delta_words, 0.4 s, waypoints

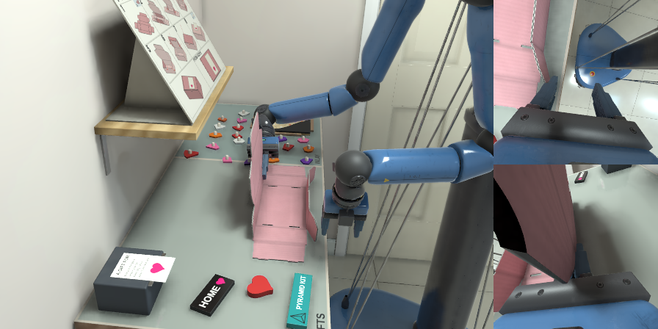R 48 656 1186, -7 48 -87, -99 6 11, 6. L 232 653 907, 4 94 34, 99 0 -11, 66. Base. Camera 704, 0 47 88, 100 -1 0

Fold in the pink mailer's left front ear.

R left 2 down 2 away 1 tipaway 1 close 6 L left 40 down 30 tipaway 0 B500500500
